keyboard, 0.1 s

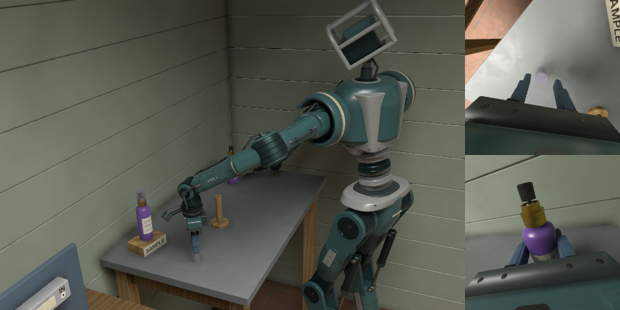R -57 813 1882, -97 12 23, 23 0 97, 47. L -160 840 1292, 0 100 1, -18 -1 98, 46. Base. Camera 900, -2 38 93, 100 5 0

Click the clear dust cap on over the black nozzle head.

R> x7 L> d1 f11
